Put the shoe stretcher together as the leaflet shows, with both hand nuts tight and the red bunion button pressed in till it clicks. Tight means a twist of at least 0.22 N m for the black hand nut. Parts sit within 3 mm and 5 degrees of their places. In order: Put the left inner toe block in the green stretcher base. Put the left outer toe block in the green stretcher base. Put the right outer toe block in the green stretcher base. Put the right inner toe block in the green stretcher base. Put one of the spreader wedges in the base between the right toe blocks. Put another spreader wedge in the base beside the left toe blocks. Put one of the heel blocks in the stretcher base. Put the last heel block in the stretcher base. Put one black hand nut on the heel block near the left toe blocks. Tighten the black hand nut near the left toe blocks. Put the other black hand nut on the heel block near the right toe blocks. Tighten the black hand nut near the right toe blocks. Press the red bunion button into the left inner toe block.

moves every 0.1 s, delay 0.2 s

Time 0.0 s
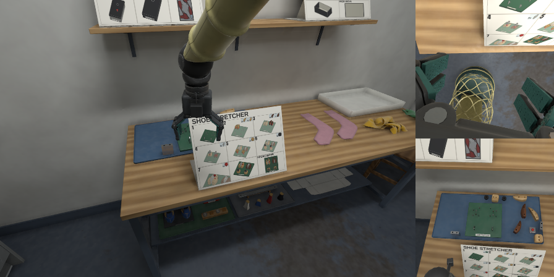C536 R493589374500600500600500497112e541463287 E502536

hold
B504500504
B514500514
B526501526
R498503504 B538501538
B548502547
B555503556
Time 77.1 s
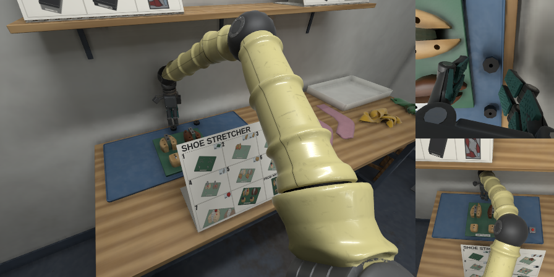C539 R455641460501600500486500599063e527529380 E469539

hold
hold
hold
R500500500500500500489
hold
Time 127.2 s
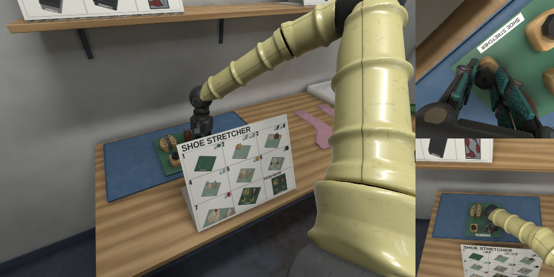C539 R494640409500600500419500558031e579508366 E469539

R500500500500555499500
R500500500500555499500
R500500500500555499500e463479488
R500500499500554499500
R500500499500555499500
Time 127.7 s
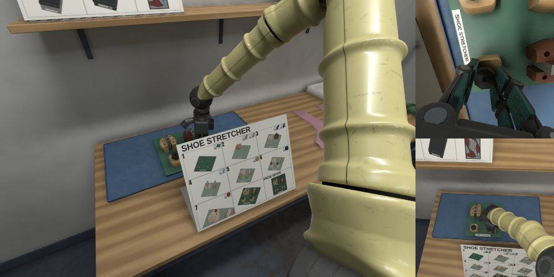C539 R494641409499600500511500599031e562496360 E469539

R500500500500555499500
R500500500500555499500e460487488
R500500500500555499500
R500500500500554499500
R500500499500554499500
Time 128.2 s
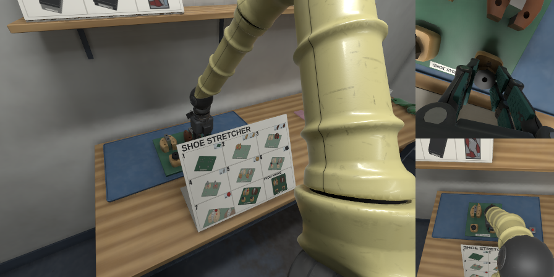C539 R494641409499600500592501539031e541487353 E469539

R500500499500555500500
R500500500499555500500
R500500500499555499500e462500488
R499500500500554499500
R499500500500554499500
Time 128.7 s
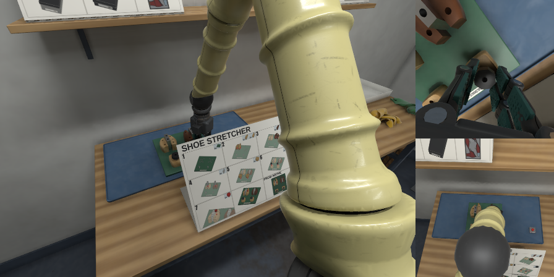C539 R494641409499600500579501439031e519483346 E469539

R499500500500555499500
R499500500500555499500
R499500500500539499500
R499500500499517499500
hold
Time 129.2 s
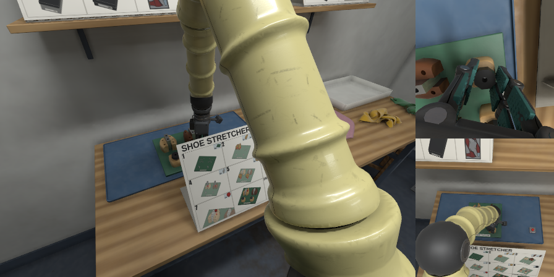C539 R494641409499600500486500401031e498485339 E469539

hold
R499500500500499500512
hold
hold
hold
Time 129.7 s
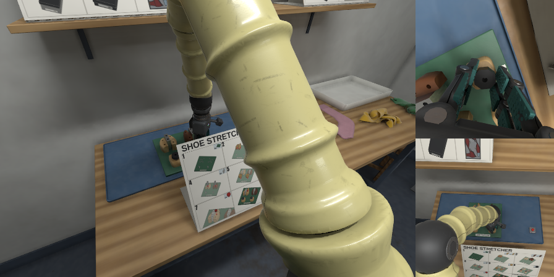C539 R494641409500600500471501404036e494486337 E469539

R500500499500494500500
R500500499500474500500e523495508
R501500500500454500500
R502500500500446500500
R500500500500445500500
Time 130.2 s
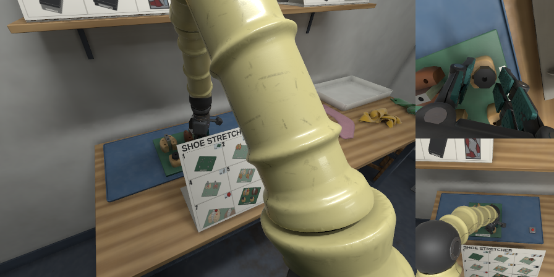C539 R494641409500600500488500401043e499485339 E469539

R499499499500446500500
R499499500500446500500
R500500500499445500500e541502514
R500500500499445500500
R500500500500446500500
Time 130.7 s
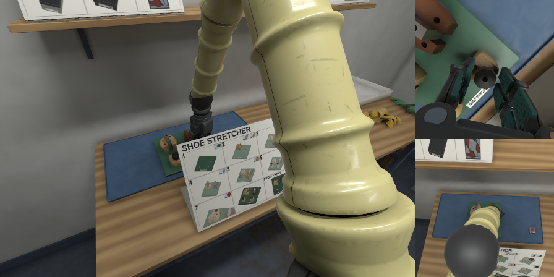C539 R494641409500600500580500440043e518483346 E469539

R500499499500446500500
R500499499500445500500e542510515
R500500500500445500500
R501501500500446500500
R500500500500446500500
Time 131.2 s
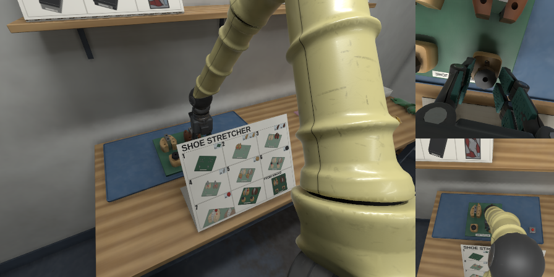C539 R494641409500600500591500541043e541487353 E469539

R499499499500446500500e542520514
R500500499499445500500
R501501500499446500500
R499500500500446500500
R498499499500445500500e531523510
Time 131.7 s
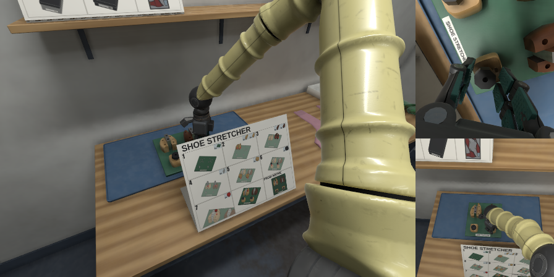C539 R494641409500600500509500600043e563497361 E469539

R499500499500445500500
R500501500499446500500
R500500500499446500500e525523507
R499500499500446500500
R500499499500447501500
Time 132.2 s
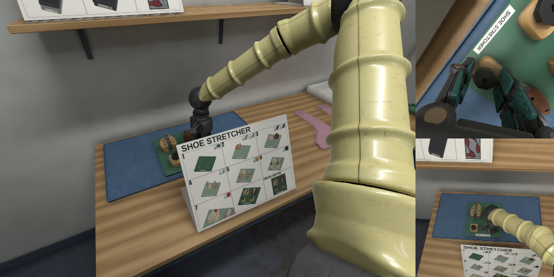C539 R494641408501600500418501557043e578509366 E469539

R500499499500448500500e518520505
R500500499500451500500
R500500500499468500500
R499500500
R499500499500498500500
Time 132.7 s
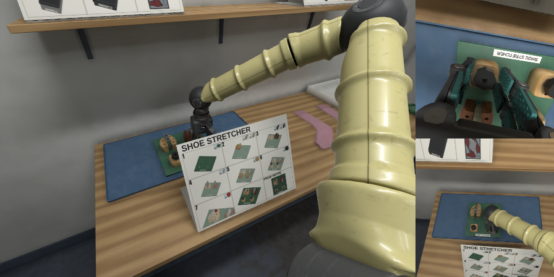C539 R494641408500600500408500462043e589520369 E469539

hold
R500499500500501500460
R499500500500501500460
R499500500500500500460
hold
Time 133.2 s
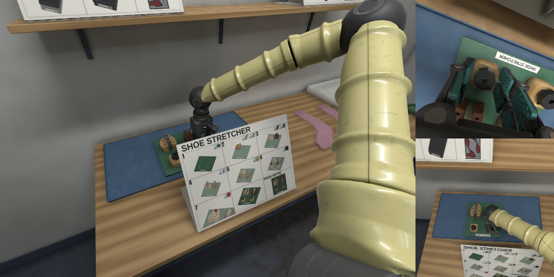C539 R494641408500600500412500452041e589521369 E469539

R500500500500502500500
R500500500501520500500
R500500500501541500500e491488497
R500500500500551500500
R500500500500553500500
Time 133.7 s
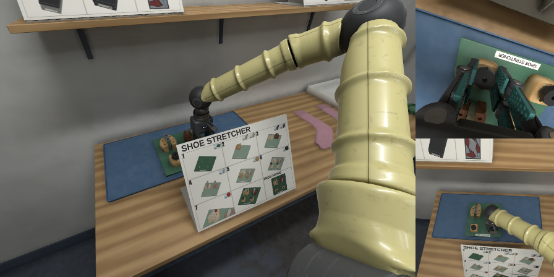C539 R494641408500600500407500464031e588519369 E469539

R500500500501553500500e481480494
R500500500501554500500
R500500500500555500500
R500500500500555499500e474477492
R500500500501555499500
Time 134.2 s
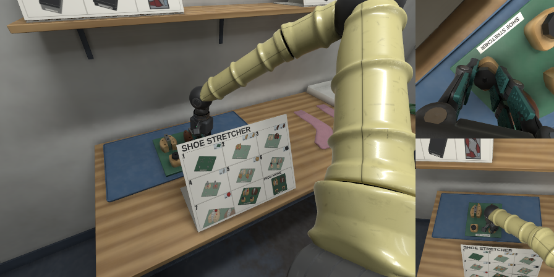C539 R494641409500600500420500560031e579509366 E469539

R500500500501555499500
R500500500500555499500e465478489
R500500500500555499500
R500500499500555499500
R500500499500555499500e460481487
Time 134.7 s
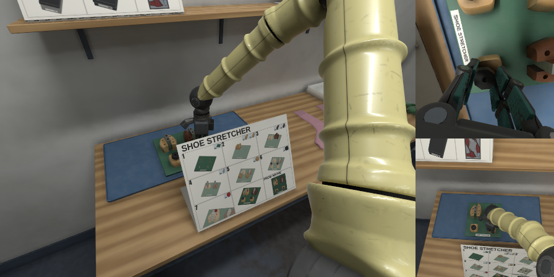C539 R494641409499600500513500599031e564497361 E469539

R500500499500555499500
R500500499500554499500
R500500499500555499500
R500500499500555499500
R500500499499555499500e462493488
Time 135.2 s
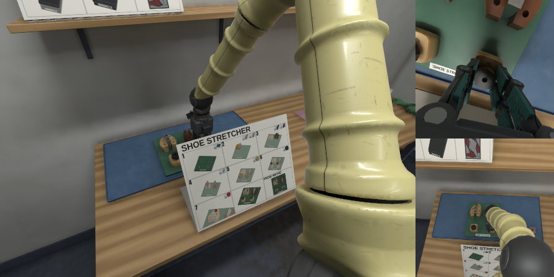C539 R494641409499600500593501538031e541487353 E469539

R500500499499554500500
R500500499500554500500
R500500499500555499500
R499500499500555499500
R499500500500555499500e461503487
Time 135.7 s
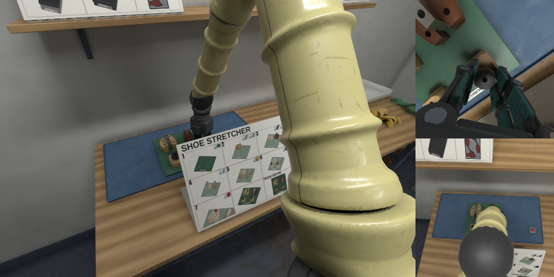C539 R494641409499600500578501438031e520483346 E469539

R499500500500554499500
R499500500499554499500
R499499500499538499500
R499499500500515499500
hold
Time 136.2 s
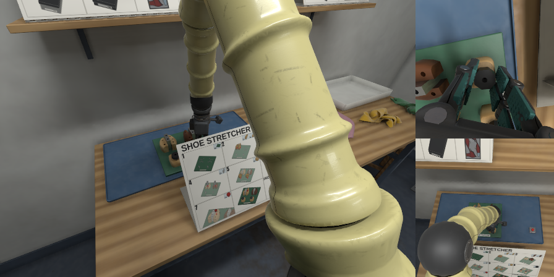C539 R494641409499600500484500401031e500485339 E469539

R499499500500499500500
R499499500500499500512
hold
hold
hold
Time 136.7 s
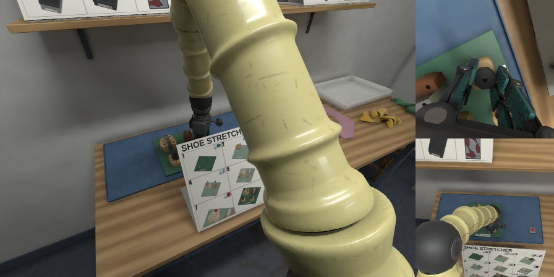C539 R494641409500600500471500404031e496486338 E469539

R500500500500499500500
R500500500500483500500
R501500499500460500500
R501500499500448500500
R501500500500445500500
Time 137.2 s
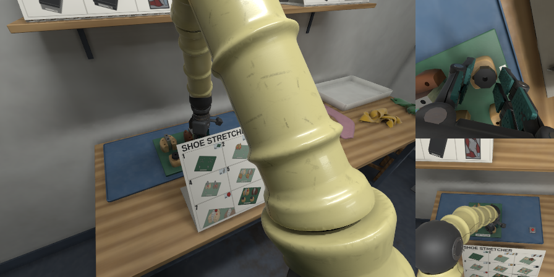C539 R494641409500600500481500402043e498485339 E469539

R499500500500445500500e541498515
R499500500500446500500
R500499500500446500500
R500499499499446500500
R500500499499445500500
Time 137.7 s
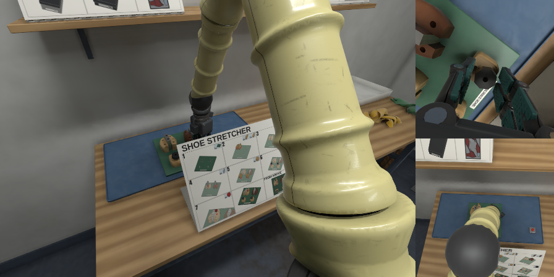C539 R494641409500600500575500434043e519483346 E469539

R500501500500446500500e542508514
R500500500500446500500
R500500500500445500500
R500499500500445500500
R500500499500446500500
